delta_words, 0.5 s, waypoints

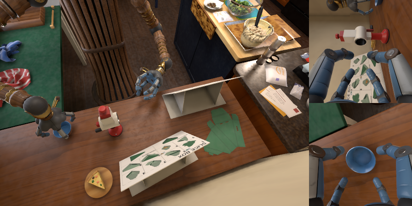R -521 842 280, -18 98 1, 66 13 -74, 120, tips 0 -70 179, 69 0 179, 0 70 179, -70 0 179. L -50 767 473, -55 0 -84, -59 71 39, 57, tips 0 38 179, 38 0 179, 0 -38 179, -38 0 179. Base. Camera 927, 3 88 47, 100 -3 0

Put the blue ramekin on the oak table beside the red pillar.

R left 9 down 52 open 1t500500500i501500500m500500500r500500500 L right 0 tipaway 0 open 1i500500500m500500500r500500500 B500500500
